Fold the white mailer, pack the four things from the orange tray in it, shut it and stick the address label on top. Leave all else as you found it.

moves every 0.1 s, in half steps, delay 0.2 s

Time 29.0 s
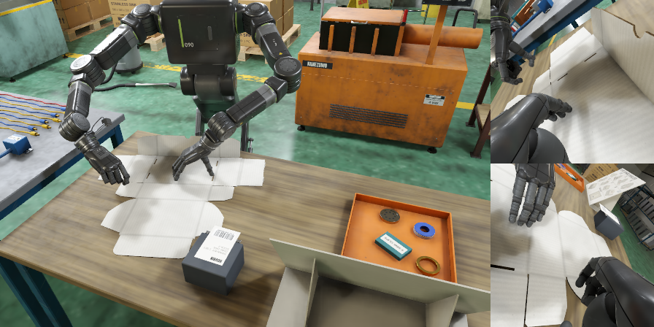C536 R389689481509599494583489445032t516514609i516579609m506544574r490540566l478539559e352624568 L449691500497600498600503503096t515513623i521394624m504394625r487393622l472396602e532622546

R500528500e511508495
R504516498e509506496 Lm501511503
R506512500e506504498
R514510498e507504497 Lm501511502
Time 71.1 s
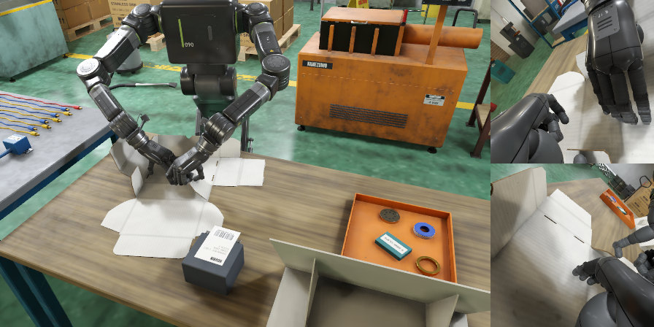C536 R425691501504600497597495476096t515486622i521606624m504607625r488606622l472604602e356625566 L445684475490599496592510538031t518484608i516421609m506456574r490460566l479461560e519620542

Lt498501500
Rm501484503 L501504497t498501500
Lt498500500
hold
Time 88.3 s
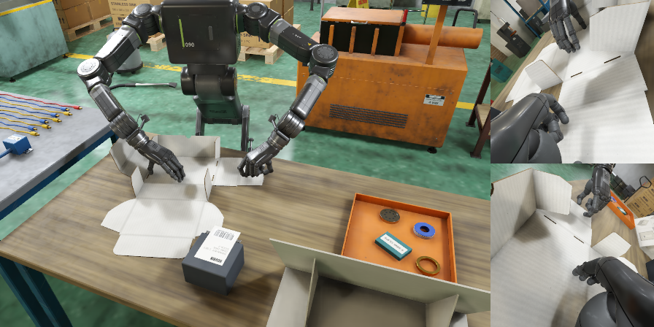C536 R425691501504600497597495476096t515485621i521606624m504606625r488606622l472604602e356625566 L502692498491600496593510535035t513489610i516421609m506456574r490460566l478461560e566619567

L477470503t506494497
L471468503
Rm501485503 L465468505503504501500t506494497
L458470508503510501500t506494497
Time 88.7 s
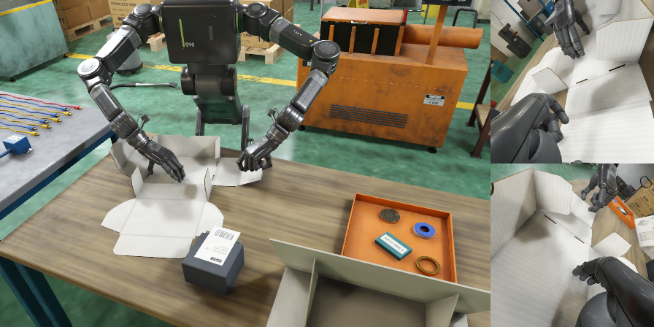C536 R425691501504600497597496477096t515485621i521606624m504606625r488606622l472604602e356625566 L501686498491599495593510535034t514488609i516421609m506456574r490460566l478461560e567615567

Rm501485504 L450472510502518504500t506494498
L443478513502524504500
L437486515503528501500
L434496518503530501500
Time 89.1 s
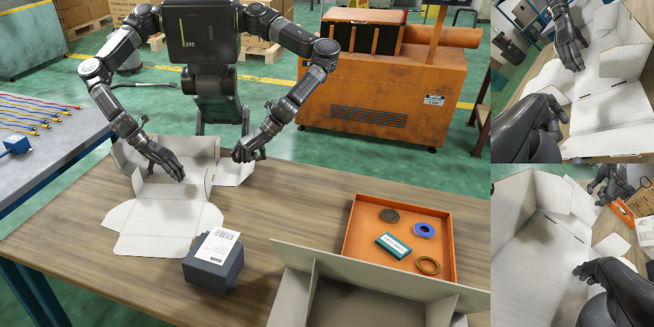C536 R425691501504600497597495476096t515486621i521606624m504607625r488606622l472604602e356625566 L494678499490599496596510524030t516484607i516421609m506456574r490460566l478461560e565613564

L434506518503532501500
L441510515501530502500t503500501e462510470
L462500507501520502500t501500501
Lt500500501
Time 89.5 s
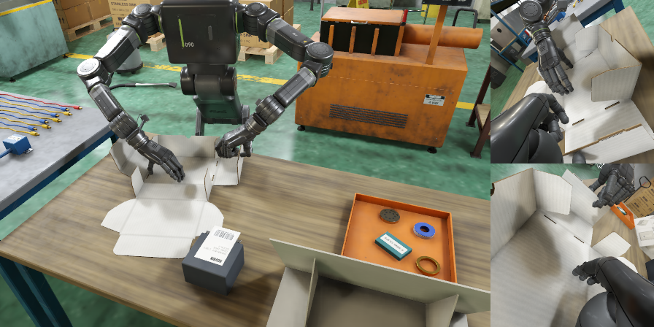C536 R425691501504600497597495476096t515486621i521606624m504607625r488606622l472604602e356625566 L481677502490599500599510502029t519483607i516421609m506456574r490460566l478461560e557615557

Lt499500501
Rm500483503 Lt498500501
Lt498500501
hold
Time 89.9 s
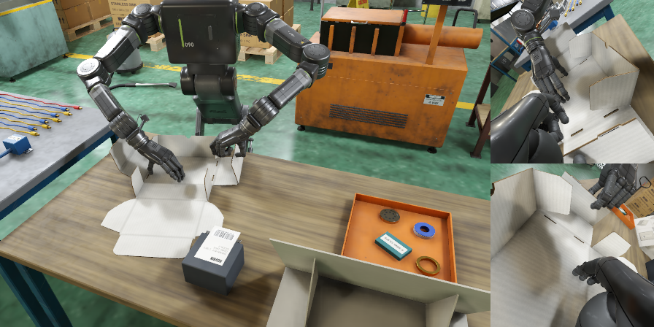C536 R425691501504600497597495476096t515486621i521606624m504607625r488606622l472604602e356625566 L480677503490599500599510499031t518485608i516421609m506456574r490460566l478461560e556615557

Lt498500500
hold
Lt498500500
hold
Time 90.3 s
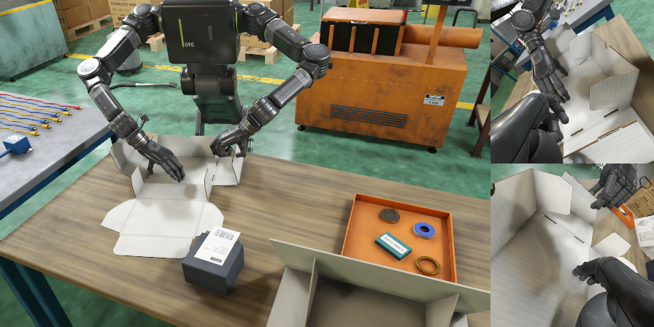C536 R425691501504600497597495477096t515486621i521606624m504607625r488606622l472604602e356625566 L480677503489599500599511499032t517485609i516421609m506456574r490460566l478461560e556615557

Rm500483502
hold
L501506497499500498500i501505499
L507516497500500494500
Rm501483503 L512522497500500494500
L511518495500500496500i501505499
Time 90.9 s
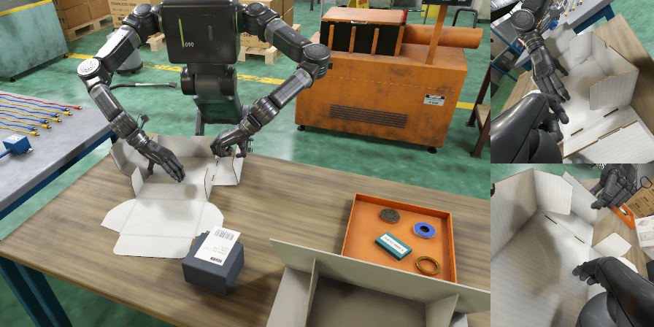C536 R425691501504600497597496477096t515486621i521606624m504607625r488606622l472604602e356625566 L480677503490600500600510499030t516486609i516423608m506456574r490460566l478461560e556615557

L509512496i500505500
L507506497i500505500
L507506497i500505500
L507506497t501500500i501505500
